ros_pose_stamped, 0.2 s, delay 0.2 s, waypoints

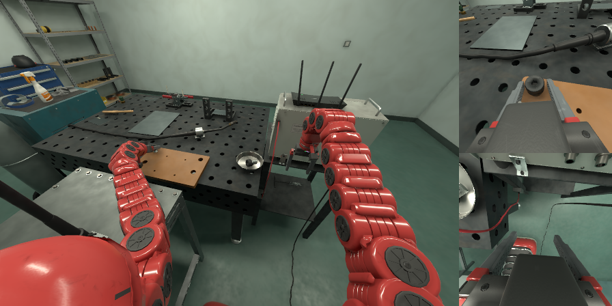R 718 -158 107, 0 0 -100, 0 -100 0, 80. L 746 648 52, 79 23 -57, 28 -96 0, 48. Camera 167 23 631, 73 19 -65, 25 -97 0
right_pose: {position: {x: 0.7176, y: -0.1582, z: 0.1068}, orientation: {x: -1.000, y: 0.000, z: 0.001, w: 0.001}}
right_gripper: {position: 0.0800}
left_pose: {position: {x: 0.7465, y: 0.6477, z: 0.0525}, orientation: {x: -0.877, y: -0.125, z: -0.460, w: 0.068}}
left_gripper: {position: 0.0482}

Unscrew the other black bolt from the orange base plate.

right_pose: {position: {x: 0.7177, y: -0.1592, z: 0.1067}, orientation: {x: -1.000, y: 0.001, z: -0.001, w: 0.002}}
left_pose: {position: {x: 0.7482, y: 0.6463, z: 0.0513}, orientation: {x: -0.857, y: -0.225, z: -0.448, w: 0.118}}
left_gripper: {position: 0.0302}
